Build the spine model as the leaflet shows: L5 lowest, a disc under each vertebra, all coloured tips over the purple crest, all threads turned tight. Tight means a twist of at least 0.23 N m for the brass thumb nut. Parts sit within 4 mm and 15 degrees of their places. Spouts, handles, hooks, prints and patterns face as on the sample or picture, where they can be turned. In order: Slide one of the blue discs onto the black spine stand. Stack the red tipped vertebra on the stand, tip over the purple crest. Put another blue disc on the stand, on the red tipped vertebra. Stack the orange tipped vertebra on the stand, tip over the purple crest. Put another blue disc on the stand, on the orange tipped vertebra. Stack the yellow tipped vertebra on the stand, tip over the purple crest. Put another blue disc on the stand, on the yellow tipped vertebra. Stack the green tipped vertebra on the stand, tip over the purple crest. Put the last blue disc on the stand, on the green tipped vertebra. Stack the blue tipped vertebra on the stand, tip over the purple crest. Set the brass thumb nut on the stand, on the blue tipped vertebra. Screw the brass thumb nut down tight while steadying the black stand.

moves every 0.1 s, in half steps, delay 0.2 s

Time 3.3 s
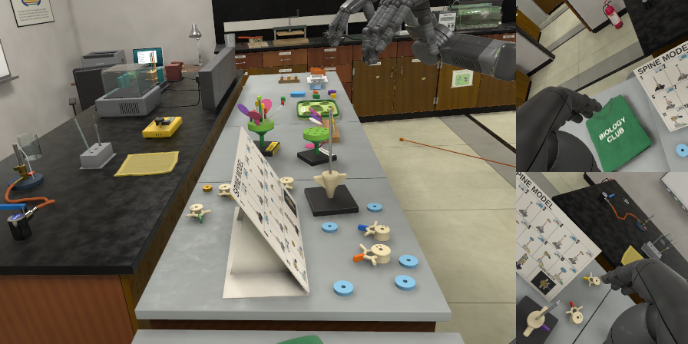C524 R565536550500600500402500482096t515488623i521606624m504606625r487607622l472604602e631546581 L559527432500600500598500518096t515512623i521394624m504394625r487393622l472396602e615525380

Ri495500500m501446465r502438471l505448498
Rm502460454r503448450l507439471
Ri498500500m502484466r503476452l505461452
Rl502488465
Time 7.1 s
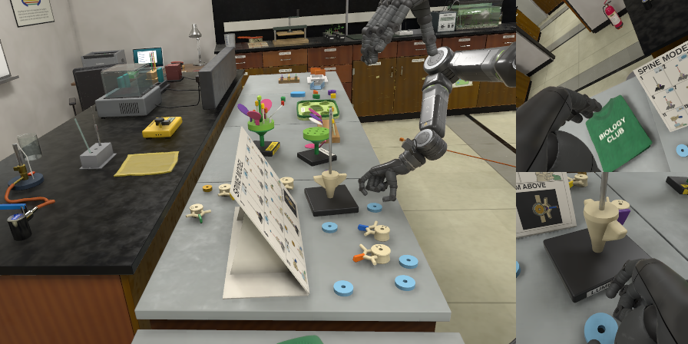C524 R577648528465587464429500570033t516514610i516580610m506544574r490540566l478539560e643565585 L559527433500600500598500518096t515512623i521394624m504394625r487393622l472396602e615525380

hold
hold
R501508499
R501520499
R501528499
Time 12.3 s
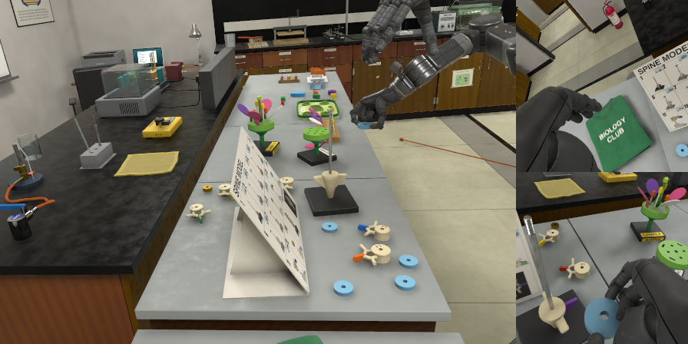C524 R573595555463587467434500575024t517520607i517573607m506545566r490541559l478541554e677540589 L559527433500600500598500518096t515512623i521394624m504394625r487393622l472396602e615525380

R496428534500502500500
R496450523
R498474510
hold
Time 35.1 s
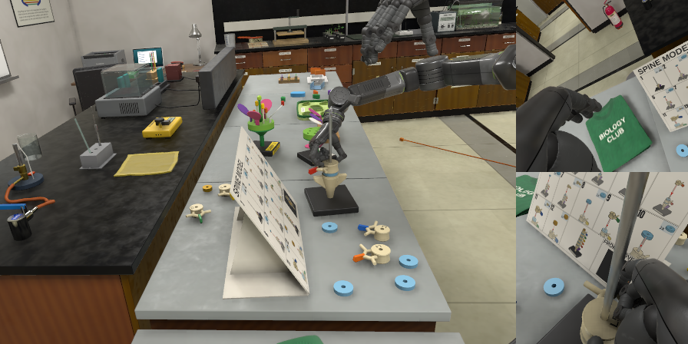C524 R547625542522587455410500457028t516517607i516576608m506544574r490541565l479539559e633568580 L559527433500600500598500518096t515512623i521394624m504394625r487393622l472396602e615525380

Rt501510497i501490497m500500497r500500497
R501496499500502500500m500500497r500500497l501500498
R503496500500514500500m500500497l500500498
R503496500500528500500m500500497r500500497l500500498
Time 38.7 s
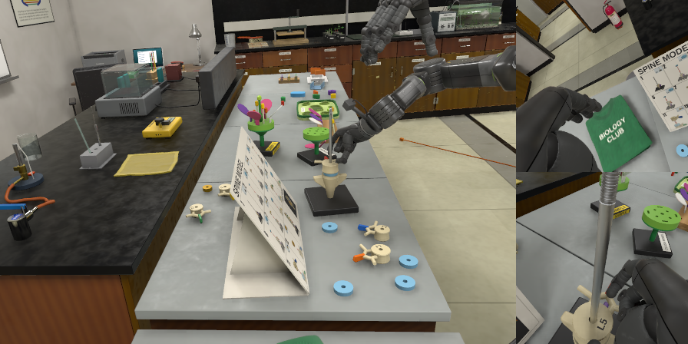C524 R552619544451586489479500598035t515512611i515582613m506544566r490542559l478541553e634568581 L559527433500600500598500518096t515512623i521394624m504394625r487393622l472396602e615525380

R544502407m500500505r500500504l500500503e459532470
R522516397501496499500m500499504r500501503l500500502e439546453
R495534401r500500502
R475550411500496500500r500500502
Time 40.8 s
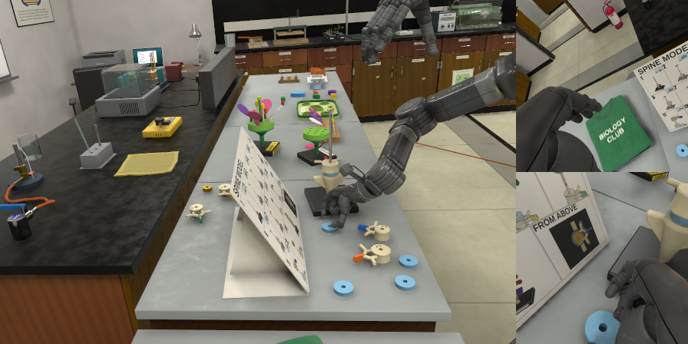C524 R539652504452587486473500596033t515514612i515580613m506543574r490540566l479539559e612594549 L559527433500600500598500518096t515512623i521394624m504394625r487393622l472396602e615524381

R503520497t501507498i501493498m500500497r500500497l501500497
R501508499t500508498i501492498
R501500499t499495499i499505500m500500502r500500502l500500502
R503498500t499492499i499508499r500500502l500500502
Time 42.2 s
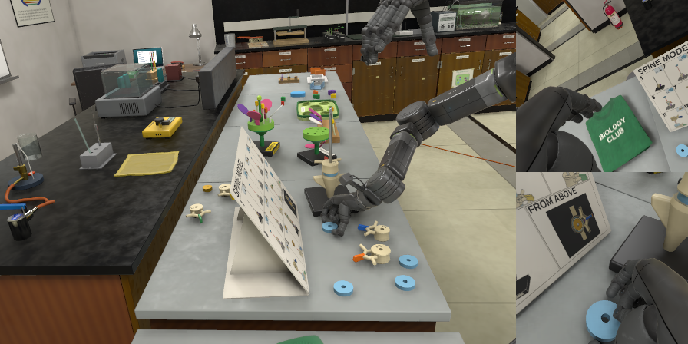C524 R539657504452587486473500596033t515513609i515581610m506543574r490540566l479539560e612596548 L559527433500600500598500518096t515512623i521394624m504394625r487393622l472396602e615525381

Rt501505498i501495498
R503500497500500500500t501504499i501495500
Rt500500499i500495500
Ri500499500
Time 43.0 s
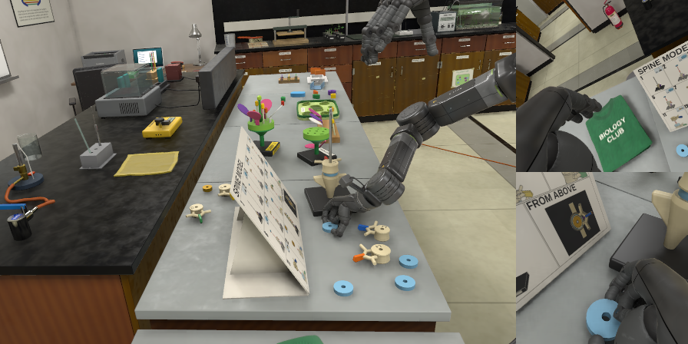C524 R539658504452587487474500596024t516519607i517573607m506543573r490540565l479539558e612597548 L559527433500600500598500518096t515512623i521394624m504394625r487393622l472396602e615525381

R508436503t500505499i501495499m500500497r500500497l501501497e495472521
R518414508t500502500i500497500m500500497r500500497e496462531
R532402514i500497499m500500497r500500497l500500498e503460541
R546400520t500504499i500496499m500500497e511460547
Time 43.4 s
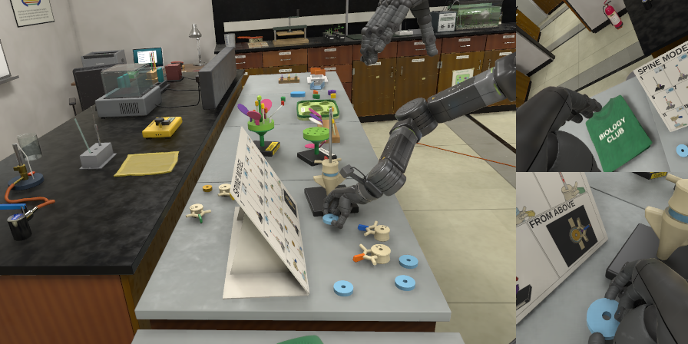C524 R541647505452587487474500596023t516520607i517573608m507543569r490540561l479540555e612592552 L559527433500600500598500518096t515512623i521394624m504394625r487393622l472396602e615524381

R553398524i501495498m500500497r500501498l500501498e515458549
R553398527t500505498i501494498r500501498e518456546
R551398532t500506498m500501498e521454546
R545400537i501493498r499501498l500501499
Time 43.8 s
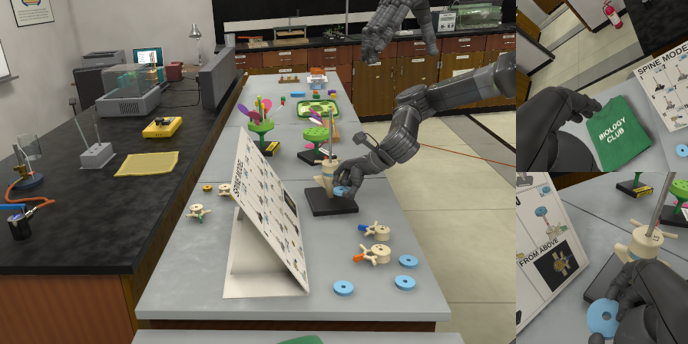C524 R550627510452586486473500596023t516520606i517573607m507543565r490541558l479541552e615584561 L559527433500600500598500518096t515512623i521394624m504394625r487393622l472396602e615525381

R538400544t500506499m500501498
R531400551m500501499
R522400559r500501499l500500499
R513404564
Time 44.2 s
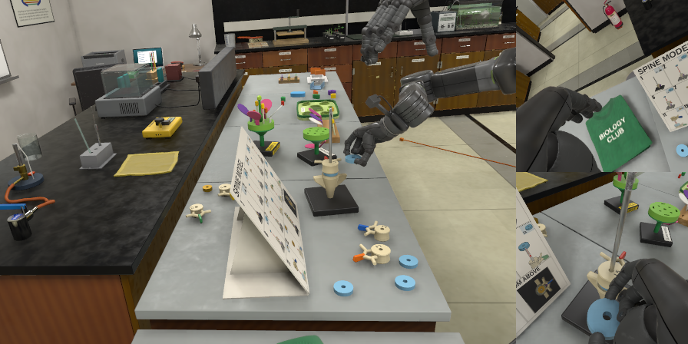C524 R558607519452587486473500596023t516520606i517573607m507545563r490542557l478542552e620574571 L559527433500600500598500518096t515512623i521394624m504394625r487393622l472396602e615525380

R503408571
R495412573
R488420572
R483432567
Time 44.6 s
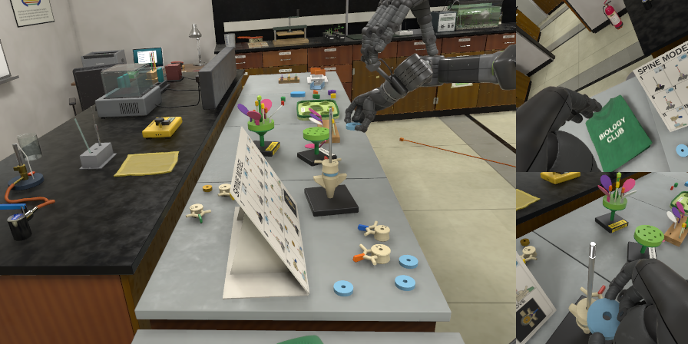C524 R559589533452587486473500596024t516520606i517573607m507545563r490542556l478541551e630563579 L559527433500600500598500518096t515512623i521394624m504394625r487393622l472396602e615525380

R485450552
R489468535
R495482515501500501500
hold
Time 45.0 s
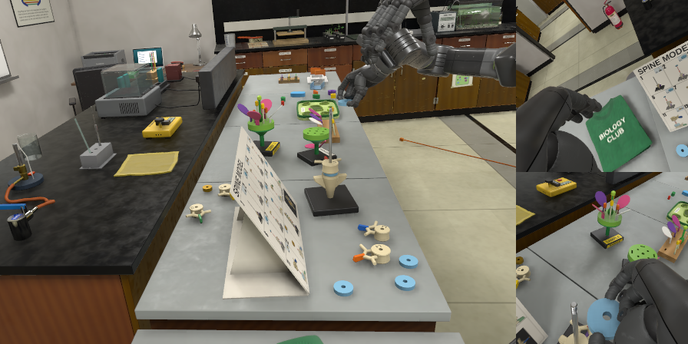C524 R555578545452587486473501596024t516520606i517573607m507545563r490542556l478541551e635558583 L559527433500600500598500518096t515512623i521394624m504394625r487393622l472396602e615525380

hold
hold
hold
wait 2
R504500499
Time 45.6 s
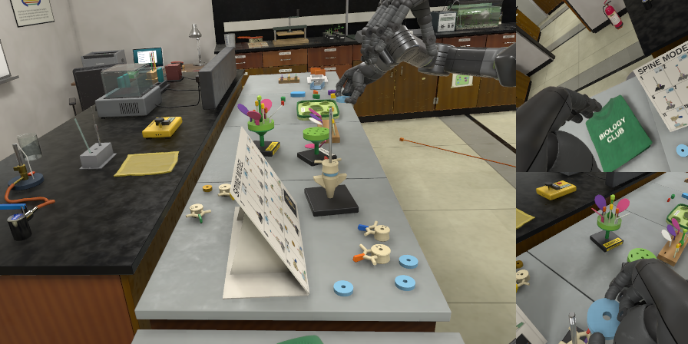C524 R555578546452587487473500596024t516520606i517573607m507545563r490542556l478541551e636558583 L559527433500600500598500518096t515512623i521394624m504394625r487393622l472396602e615525380

hold
R503498497
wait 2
R492498494
R479498489
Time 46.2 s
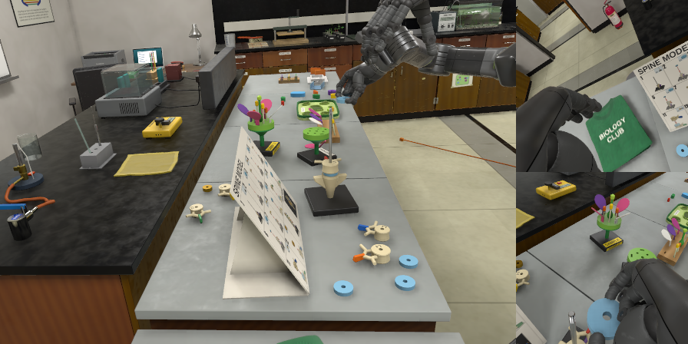C524 R555578545452587487473500596024t516520606i517573607m507545563r490542556l478541551e636558583 L559527433500600500598500518096t515512623i521394624m504394625r487393622l472396602e615525380

R468500486e469506485
R461500484
R465498486
R475498488
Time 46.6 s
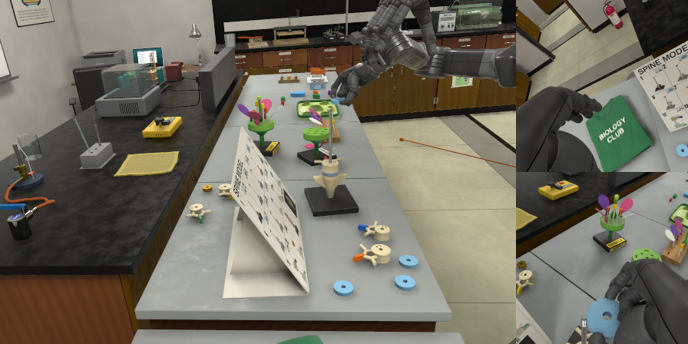C524 R549579543452587487474500596024t516520606i517573607m507545563r490542556l478541551e630560580 L559527433500600500598500518096t515512623i521394624m504394625r487393622l472396602e615525380

R488502492
R497508497
R503512500
R504514499
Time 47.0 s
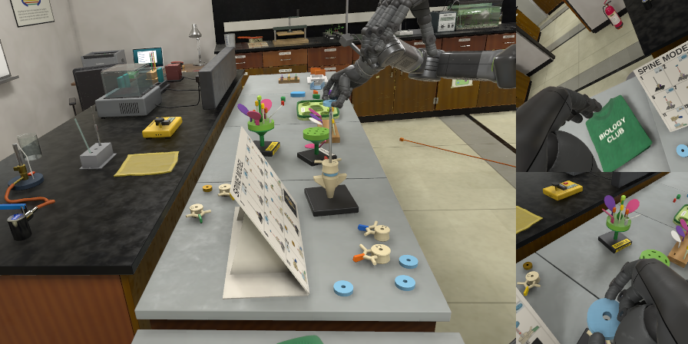C524 R545580542452587487473500596024t516520606i517573607m507545563r490542556l478541551e627561578 L559527433500600500598500518096t515512623i521394624m504394625r487393622l472396602e615525380

R503516497
R503518497
R503518497
R503518497
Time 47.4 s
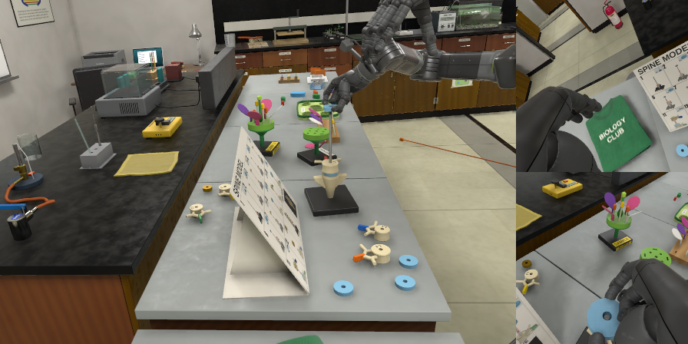C524 R545584542452587487473500596024t516520606i517573607m507545563r490542556l478541551e628562579 L559527433500600500598500518096t515512623i521394624m504394625r487393622l472396602e615525380

R503514497
R503508500
R503502500
Ri501494498r500501500
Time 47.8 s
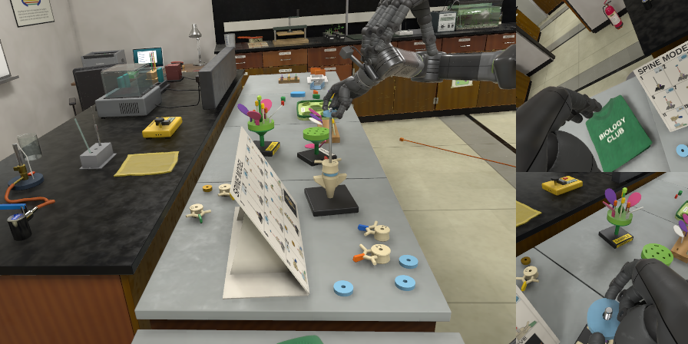C524 R545587542452586487473500596024t516520606i517573607m507545563r490542556l478541551e628563579 L559527433500600500598500518096t515512623i521394624m504394625r487393622l472396602e615525380

R503498497t501504499i501495499
hold
Rt500503499i500496499
R503506497t500502499i500497499m500500501r500500501l500500501
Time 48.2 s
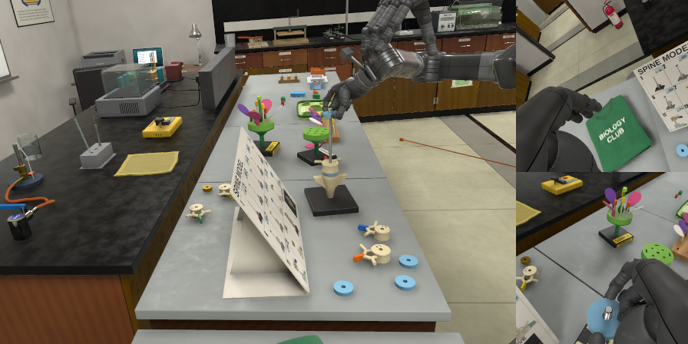C524 R545587542452587487473500596024t517520606i517573607m507545563r490543556l478541551e629563579 L559527433500600500598500518096t515512623i521394624m504394625r487393622l472396602e615525380

R503524497m500499502
R501548499r500499502l501500502
R501572499t499502500m500500502
R501584499
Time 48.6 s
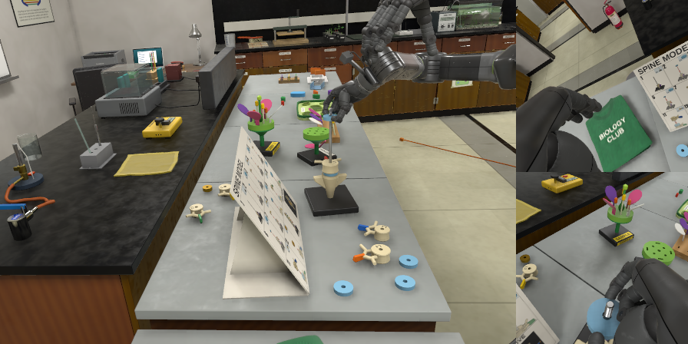C524 R545593542452587487473500596024t517520606i516574607m507544565r490543557l478541552e629564579 L559527432500600500598500518096t515512623i521394624m504394625r487393622l472396602e615525380

R503590497
R503590497e504516499
R503588497
R503572497l500499500
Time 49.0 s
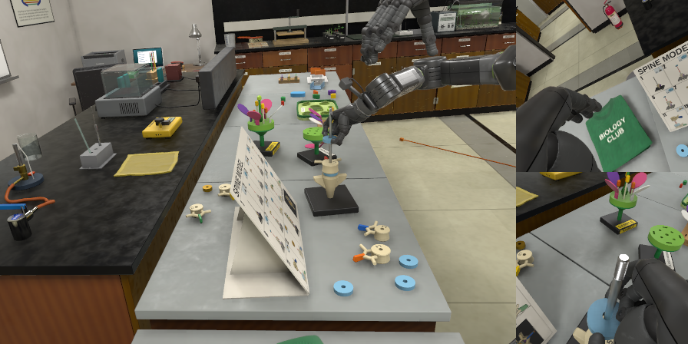C524 R545611542452587487473500596024t516520607i516574607m506545566r490542558l479541553e631568579 L559527433500600500598500518096t515512623i521394624m504394625r487393622l472396602e615525380

R504554499
R503528500t501502499
R503512497
R503500497
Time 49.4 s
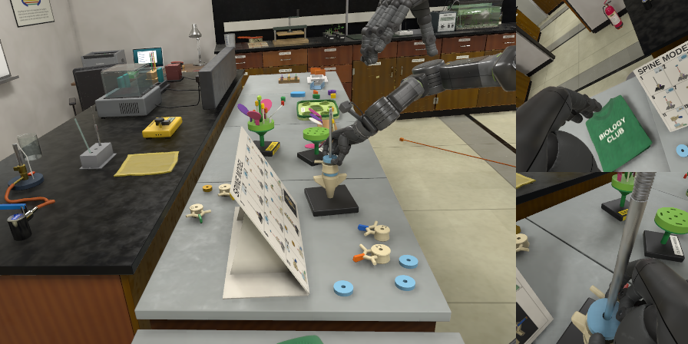C524 R545623542452587487473500596024t516520607i516574607m506545566r490542558l478540553e631572578 L559527433500600500598500518096t515512623i521394624m504394625r487393622l472396602e615525380

hold
hold
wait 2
R501496499
hold
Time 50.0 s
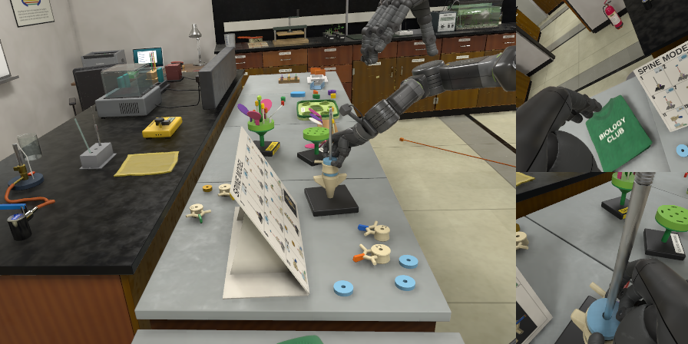C524 R545624542452587487473500596024t517520606i516574607m506545566r490542558l478540553e631572578 L559527433500600500598500518096t515512623i521394624m504394625r487393622l472396602e615525380

hold
R501494499t499501500i500498500
Rt499500500i500499500
R503492497t500499500i500501500
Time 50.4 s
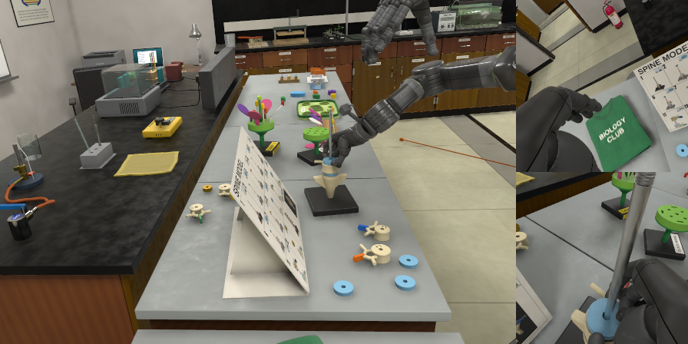C524 R545624542452587487473500596024t517520606i516574607m506545566r490542558l478540553e630572578 L559527433500600500598500518096t515512623i521394624m504394625r487393622l472396602e615525380

R504490499t500498500i500502500
R508480500t499498500i500502500
R518472502t498497500i500503499
R547466503500496500500t499494504i499506505m500499503r500500502l500500502
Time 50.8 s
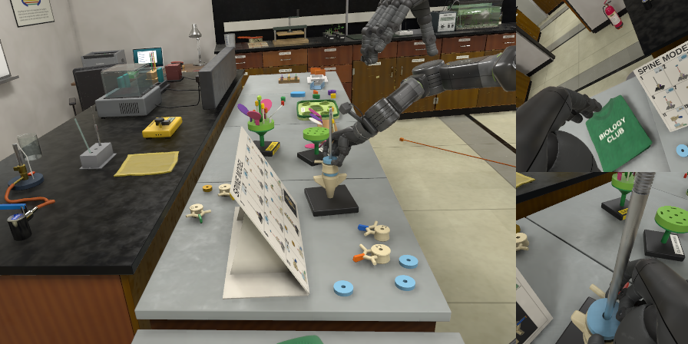C524 R545622542452587487473500596027t516518607i516576608m506545566r490542558l478540553e631571579 L559527433500600500598500518096t515512623i521394624m504394625r487393622l472396602e615525380

R571468497500490500500m500499505l501498503
R565486470500472500500t500496504m500500506l501498503
R540508438500452500500m500500505r500500502l501499503
R518520423501440499500l500500502
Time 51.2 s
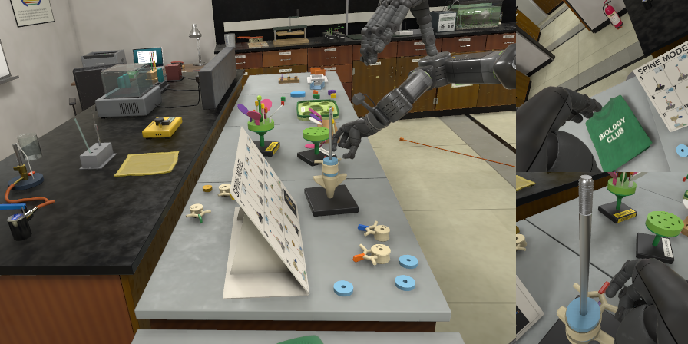C524 R556617540453586482465500594036t515512611i515582612m506544571r490542560l479539556e639565584 L559527433500600500598500518096t515512623i521394624m504394625r487393622l472396602e615525380

R510522423501438499500r500500502l500500502
R505520429500438500500r500500502l500500502
R506518437500438500500
R508516441500438500500m500500501r500500502
